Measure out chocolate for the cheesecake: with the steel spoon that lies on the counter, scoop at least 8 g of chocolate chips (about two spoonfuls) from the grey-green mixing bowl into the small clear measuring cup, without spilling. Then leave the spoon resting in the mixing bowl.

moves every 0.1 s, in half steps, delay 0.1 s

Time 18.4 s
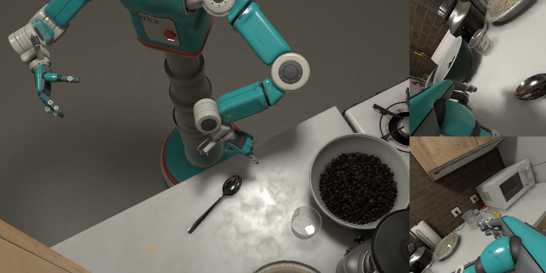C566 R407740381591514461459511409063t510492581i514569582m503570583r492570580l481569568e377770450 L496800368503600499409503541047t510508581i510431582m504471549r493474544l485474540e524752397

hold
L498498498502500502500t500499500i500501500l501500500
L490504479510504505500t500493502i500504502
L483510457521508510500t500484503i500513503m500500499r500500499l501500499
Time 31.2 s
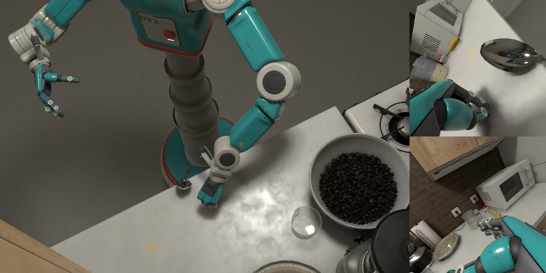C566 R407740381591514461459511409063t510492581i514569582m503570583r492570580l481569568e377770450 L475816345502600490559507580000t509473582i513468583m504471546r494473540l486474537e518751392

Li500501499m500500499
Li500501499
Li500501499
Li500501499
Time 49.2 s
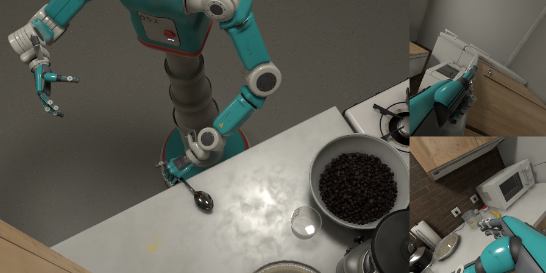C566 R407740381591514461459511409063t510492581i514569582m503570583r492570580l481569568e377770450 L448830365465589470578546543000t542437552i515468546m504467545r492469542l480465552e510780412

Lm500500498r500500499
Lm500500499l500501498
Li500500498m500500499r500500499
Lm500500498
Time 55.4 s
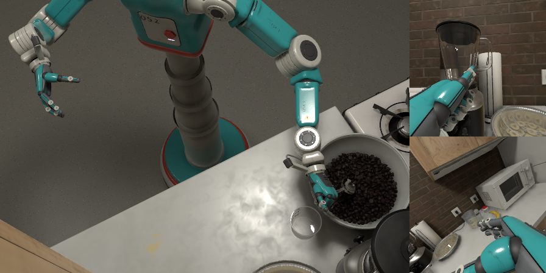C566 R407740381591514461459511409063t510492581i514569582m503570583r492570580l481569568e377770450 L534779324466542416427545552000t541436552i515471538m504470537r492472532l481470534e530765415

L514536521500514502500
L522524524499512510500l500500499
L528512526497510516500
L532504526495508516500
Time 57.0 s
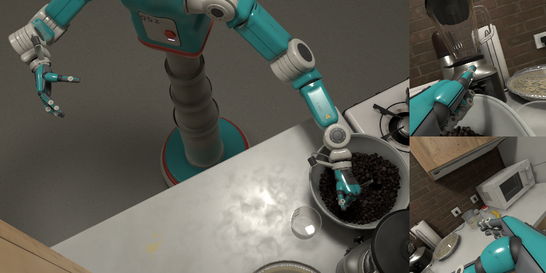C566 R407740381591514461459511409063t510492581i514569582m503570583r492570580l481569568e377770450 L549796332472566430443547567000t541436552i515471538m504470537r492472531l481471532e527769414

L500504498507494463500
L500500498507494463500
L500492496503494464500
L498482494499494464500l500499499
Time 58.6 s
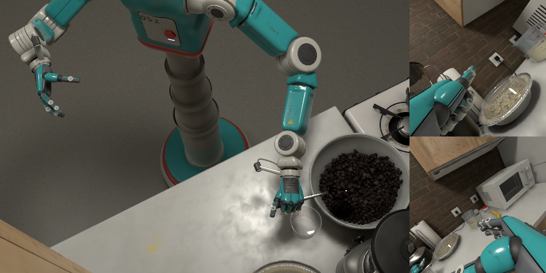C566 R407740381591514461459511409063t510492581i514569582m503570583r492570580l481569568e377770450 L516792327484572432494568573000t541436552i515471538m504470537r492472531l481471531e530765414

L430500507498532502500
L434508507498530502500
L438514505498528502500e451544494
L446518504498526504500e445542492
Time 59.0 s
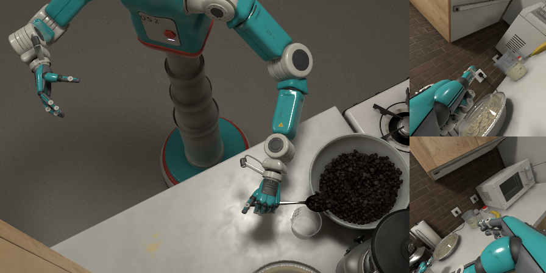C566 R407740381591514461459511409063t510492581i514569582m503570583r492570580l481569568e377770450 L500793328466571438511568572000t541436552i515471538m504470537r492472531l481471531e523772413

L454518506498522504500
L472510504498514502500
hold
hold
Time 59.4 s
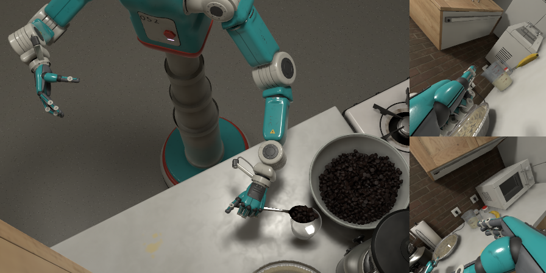C566 R407740381591514461459511409063t510492581i514569582m503570583r492570580l481569568e377770450 L493796328458570442517569570000t541436552i515471538m504470537r492472531l481471531e517776412

hold
hold
hold
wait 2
L498496502501500512500
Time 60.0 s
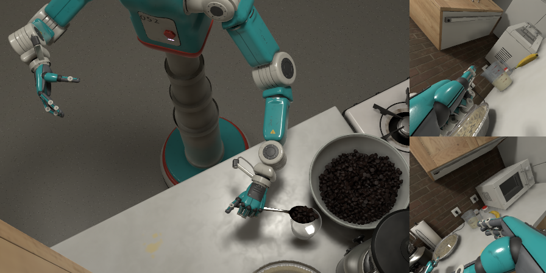C566 R407740381591514461459511409063t510492581i514569582m503570583r492570580l481569568e377770450 L494796328458570442517569570000t541436552i515471538m504470537r492472531l481471531e517776412

L498494502504500524500
L500484502504500532500
L502474502505498536500
L508466501505498538500
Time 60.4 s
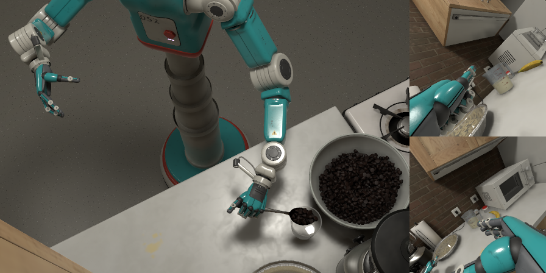C566 R407740381591514461459511409063t510492581i514569582m503570583r492570580l481569568e377770450 L493795328449564443507569572000t541436552i515471538m504470537r492472531l481471531e516777412

L510464501505500538500
L514462501503500536500
L516462501503498536500
L520460500503498536500
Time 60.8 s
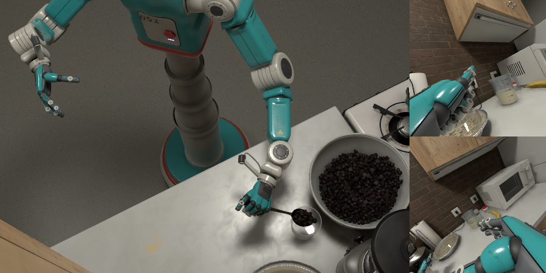C566 R407740381591514461459511409063t510492581i514569582m503570583r492570580l481569568e377770450 L495786327432548445486566574000t541436552i515471538m504470537r492472531l481471531e516776412

L522462498503498538500
L524462498503498538500
L526464498505498536500
L530464498505498536500
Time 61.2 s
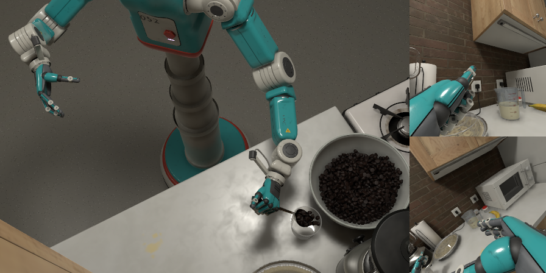C566 R407740381591514461459511409063t510492581i514569582m503570583r492570580l481569568e377770450 L500778326422529445468557575000t541436552i515471538m504470537r492472531l481471531e518775411

L532466498503498538500
L534468497503498538500
L536470497505498536500
L538474499505498536500
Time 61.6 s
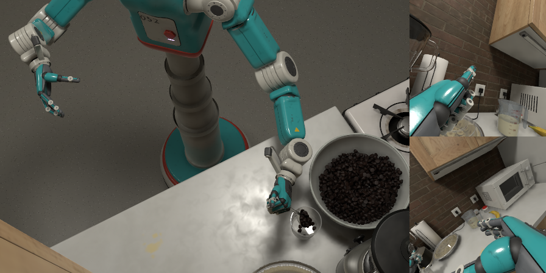C566 R407740381591514461459511409063t510492581i514569582m503570583r492570580l481569568e377770450 L507771325418509444453544577000t541436552i515471538m504470537r492472531l481471531e519773410

L540478497505496536500
L542478497505496536500
L540482497505498534500e495492484
L526488500502498522500
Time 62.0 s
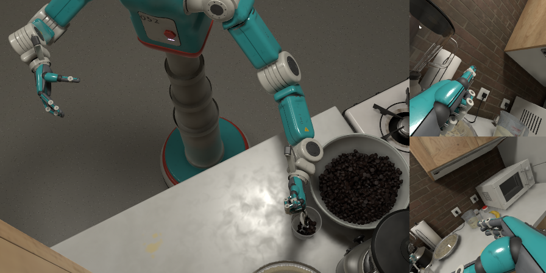C566 R407740381591514461459511409063t510492581i514569582m503570583r492570580l481569568e377770450 L514767324418492443443530577000t541436552i515471538m504470537r492472531l481471531e520772409

L506490502
L492470505500500496500
L486448505499500488500
L485444509497498482500
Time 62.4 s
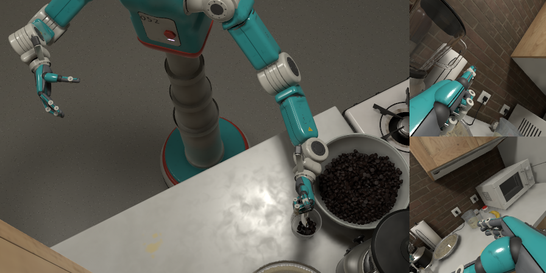C566 R407740381591514461459511409063t510492581i514569582m503570583r492570580l481569568e377770450 L517762323420487442441524577000t541436552i515471538m504470537r492472531l481471531e522770409

L485452511496492478500
L497470512498482478500
L511484515499474482500
L523492518499470484500
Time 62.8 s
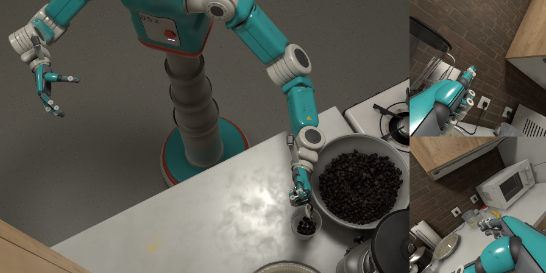C566 R407740381591514461459511409063t510492581i514569582m503570583r492570580l481569568e377770450 L516754325424497435438534571000t541436552i515471538m504470537r492472531l481471531e526769413

L529498518501468484500
L531506518503468482500
L529514516505470482500
L527526510508474479500
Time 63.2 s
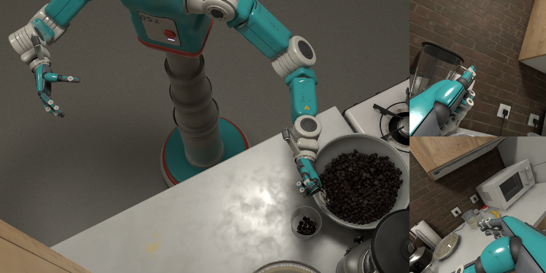C566 R407740381591514461459511409063t510492581i514569582m503570583r492570580l481569568e377770450 L522755327438505422430541558000t541436552i515471538m504470537r492472531l481471531e528769417

L526538504514476479500
L524550500520480478500
L522556500522482478500
L522562500523484480500
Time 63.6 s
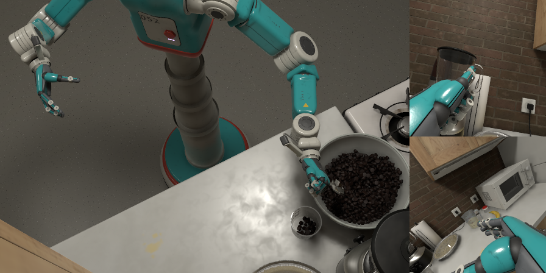C566 R407740381591514461459511409063t510492581i514569582m503570583r492570580l481569568e377770450 L528763327454521413427547550000t541436552i515471538m504470537r492472531l481471531e530769419

L520562498523486482500
L512540501515492489500
hold
L498500504
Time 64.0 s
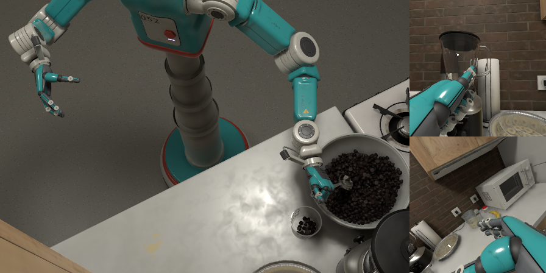C566 R407740381591514461459511409063t510492581i514569582m503570583r492570580l481569568e377770450 L532775327466538414428548550000t541436552i515471538m504470537r492472531l481471531e530768419

hold
hold
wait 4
L500522506506504498500
L505546508510508497500
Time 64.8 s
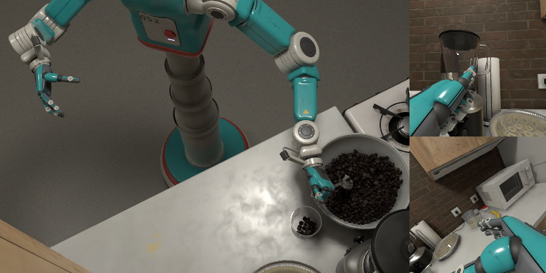C566 R407740381591514461459511409063t510492581i514569582m503570583r492570580l481569568e377770450 L532776327466539414428548550000t541436552i515471538m504470537r492472531l481471531e530768419

L511548511508510501500
L515538517504510504500
L520526521503510510500
L526516524501510514500
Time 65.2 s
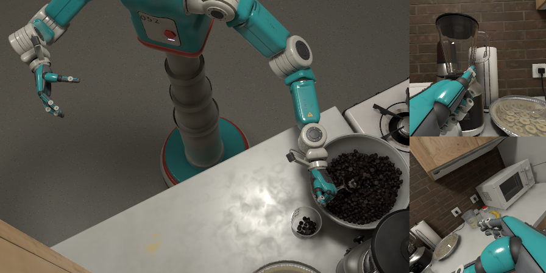C566 R407740381591514461459511409063t510492581i514569582m503570583r492570580l481569568e377770450 L535785329460543419431544558000t541436552i515471538m504470537r492472531l481471531e527772419

L530508526499510514500
L534502525497508514500
L536498525499508512500
L536496523499506510500
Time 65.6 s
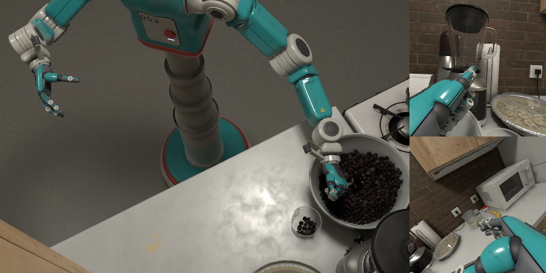C566 R407740381591514461459511409063t510492581i514569582m503570583r492570580l481569568e377770450 L541787334450538422431537562000t542436552i515471538m504470537r492472531l481471531e527772420

L527502518504502500500
L519510509509500489500
L508520501514498479500
L500524496516496471500
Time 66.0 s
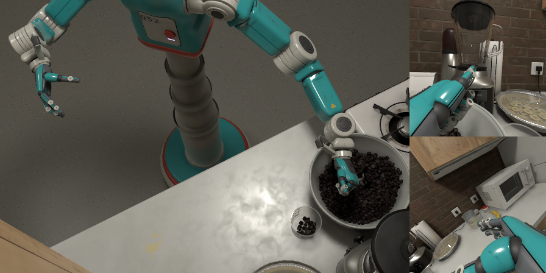C566 R407740381591514461459511409063t510492581i514569582m503570583r492570580l481569568e377770450 L547789336450543425434536565000t541436552i515471538m504470537r492472531l481471531e529770420

L500524496515494465500
L502520496513494465500
L504512498511492465500
L504508498509492463500
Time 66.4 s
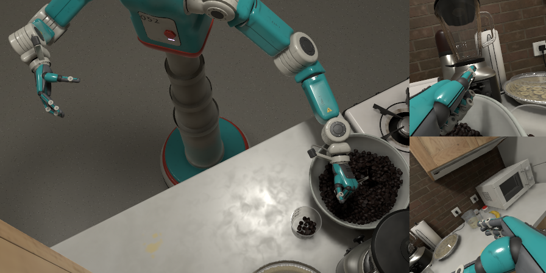C566 R407740381591514461459511409063t510492581i514569582m503570583r492570580l481569568e377770450 L548795335468562429441546567000t541436552i515471538m504470537r492472531l481471531e530769419

L500508496509492461500
L498508494509492463500
L500504496509492463500
L500498498507494461500
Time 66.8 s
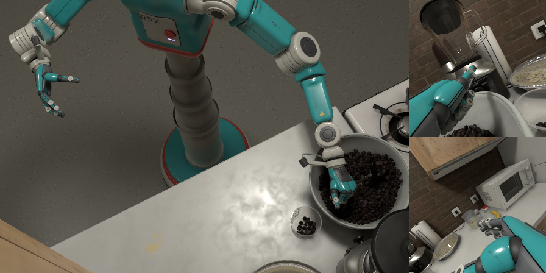C566 R407740381591514461459511409063t510492581i514569582m503570583r492570580l481569568e377770450 L548797333487572431450555567000t541436552i515471538m504470537r492472531l481471531e530768418

L498486496501496464500e510482493
L492476495497496466500e509482491
L481474489496496472500e505484490
L469478488496500480500e501490486
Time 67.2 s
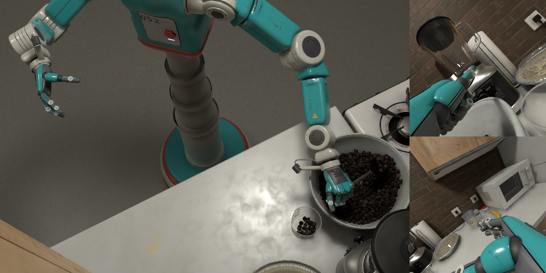C566 R407740381591514461459511409063t510492581i514569582m503570583r492570580l481569568e377770450 L548794331508573432463566566000t541436552i515471538m504470537r492472531l481471531e532764417

L449486488497510490500e497496488
L431492489500518496500e495502490
L421496492500526500500e495504492
L417498496500532502500
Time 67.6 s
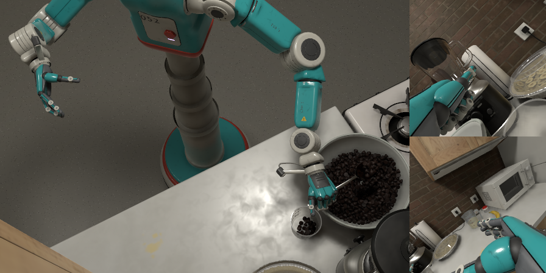C566 R407740381591514461459511409063t510492581i514569582m503570583r492570580l481569568e377770450 L535792328505571430474569568000t541436552i515471538m504470537r492472531l481471531e532763415

L418498500502536502500
L420498502502536502500
L424496504500536502500
L426496506500536502500
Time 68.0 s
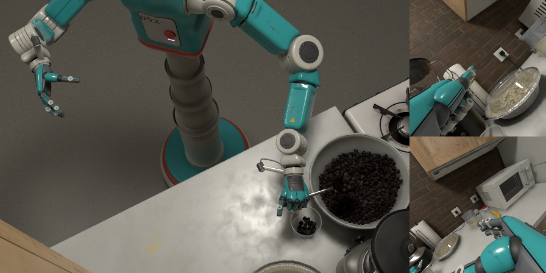C566 R407740381591514461459511409063t510492581i514569582m503570583r492570580l481569568e377770450 L520792328489572431489568573000t541436552i515471538m504470537r492472531l481471531e532764415

L428498504500534502500
L430502503500532502500
L434508503498530502500
L440514503498530504500
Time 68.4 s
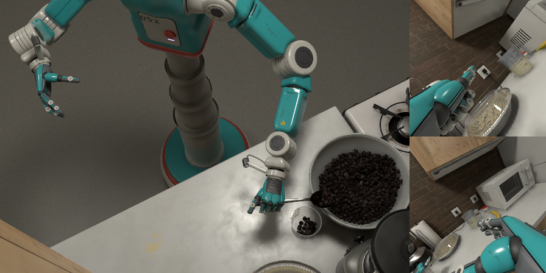C566 R407740381591514461459511409063t510492581i514569582m503570583r492570580l481569568e377770450 L505792328472572436506568573000t541436552i515471538m504470537r492472531l481471531e528767414

L446516502498526504500
L454516502498522504500
L472510502498514502500
hold
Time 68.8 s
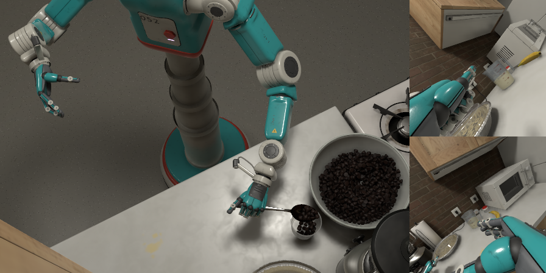C566 R407740381591514461459511409063t510492581i514569582m503570583r492570580l481569568e377770450 L494796328459570441516569570000t541436552i515471538m504470537r492472531l481471531e520774412

L500498504
hold
hold
hold
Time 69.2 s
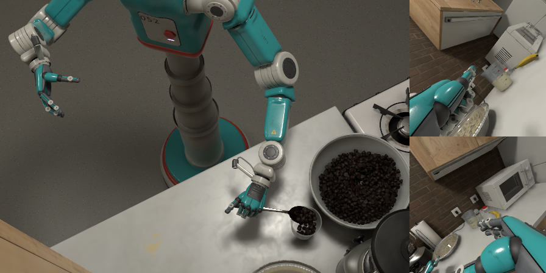C566 R407740381591514461459511409063t510492581i514569582m503570583r492570580l481569568e377770450 L493796328458570442517569570000t541436552i515471538m504470537r492472531l481471531e518775412

L498498502501500512500
L498496502504500524500
L500486502504500532500e482510497
L504474504505500534500e490504499
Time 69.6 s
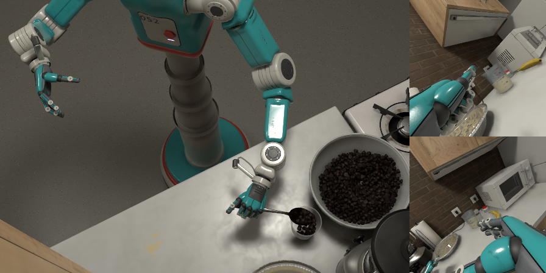C566 R407740381591514461459511409063t510492581i514569582m503570583r492570580l481569568e377770450 L493795328451566443509569571000t541436552i515471538m504470537r492472531l481471531e517776412

L508466503505498536500
L510462501505498538500
L514462501503500538500
L516462499503500538500
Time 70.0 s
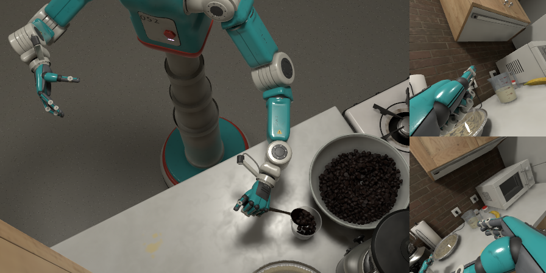C566 R407740381591514461459511409063t510492581i514569582m503570583r492570580l481569568e377770450 L495787327433550445488566574000t541436552i515471538m504470537r492472531l481471531e517776412

L518462499503498536500
L522460498503498536500
L524462500503498538500
L526464500505498538500
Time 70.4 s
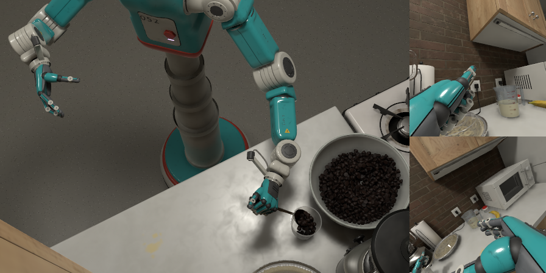C566 R407740381591514461459511409063t510492581i514569582m503570583r492570580l481569568e377770450 L499779327423532445470559575000t541436552i515471538m504470537r492472531l481471531e518775411

L530466498505498536500
L532466498503498536500
L534468497503498538500
L536470497505498538500
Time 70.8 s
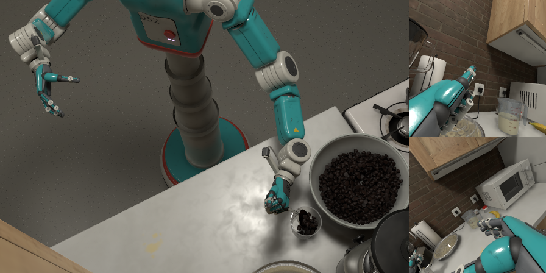C566 R407740381591514461459511409063t510492581i514569582m503570583r492570580l481569568e377770450 L505773326418514445457548576000t541436552i515471538m504470537r492472531l481471531e519774411

L538474497505496536500
L540476497505496536500
L542478497505498536500
L540482497505498534500
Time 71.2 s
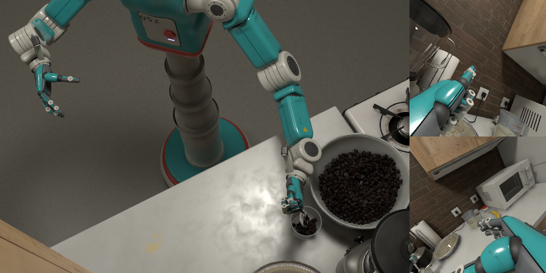C566 R407740381591514461459511409063t510492581i514569582m503570583r492570580l481569568e377770450 L513768324418494443445532577000t541436552i515471538m504470537r492472531l481471531e520772409

L526488498502498522500
L508490501
L494470504500500498500
L488446507499500490500
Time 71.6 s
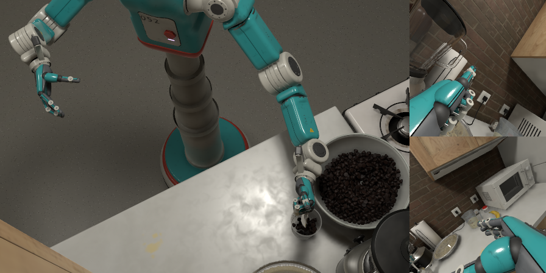C566 R407740381591514461459511409063t510492581i514569582m503570583r492570580l481569568e377770450 L518765323420485442440523577000t541436552i515471538m504470537r492472531l481471531e520771407

L479444512498500480500
L473458516496500472500
L478478526493500466500
L489494535493498464500
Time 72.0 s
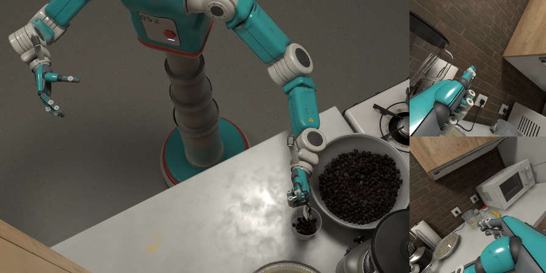C566 R407740381591514461459511409063t510492581i514569582m503570583r492570580l481569568e377770450 L513755326418498442446536576000t541436552i515471538m504470537r492472531l481471531e527767412

L495506542495498464500e517504535
L502514546495498464500
L506522548495500464500
L508530548497500464500
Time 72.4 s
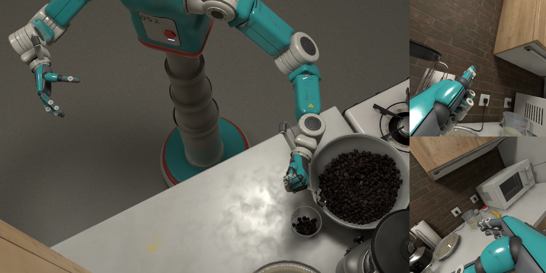C566 R407740381591514461459511409063t510492581i514569582m503570583r492570580l481569568e377770450 L514759334421517441456551574000t541436552i515471538m504470537r492472531l481471531e530768421

L512544551497502464500
L518560555499504464500
L520574553501504466500
L516584547501504466500
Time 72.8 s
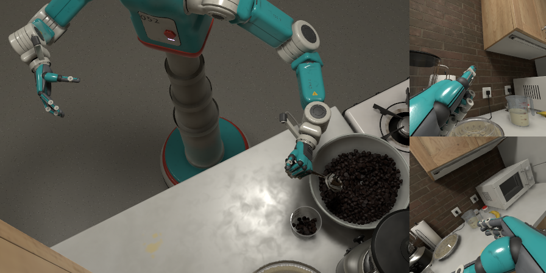C566 R407740381591514461459511409063t510492581i514569582m503570583r492570580l481569568e377770450 L517769343426534442470560574000t541436552i515471538m504470537r492472531l481471531e531770428

L507586534500502468500
L497580518500502472500
L493568509498502478500
L492556505499500484500
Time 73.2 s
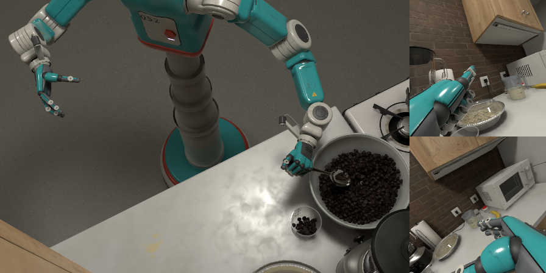C566 R407740381591514461459511409063t510492581i514569582m503570583r492570580l481569568e377770450 L518789349435550443486566574000t541436552i515471538m504470537r492472531l481471531e526776431

L496540502
L498524502500500496500
L500512504
hold
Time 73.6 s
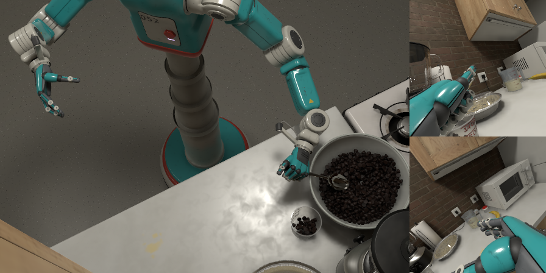C566 R407740381591514461459511409063t510492581i514569582m503570583r492570580l481569568e377770450 L518795349437552443488567574000t541436552i515471538m504470537r492472531l481471531e523778430

hold
hold
L498498502
hold
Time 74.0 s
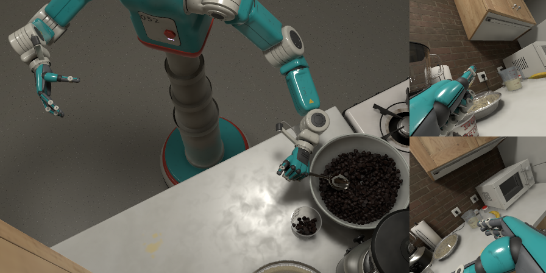C566 R407740381591514461459511409063t510492581i514569582m503570583r492570580l481569568e377770450 L518795349437552443488567574000t541436552i515471538m504470537r492472531l481471531e523778430

hold
hold
hold
hold
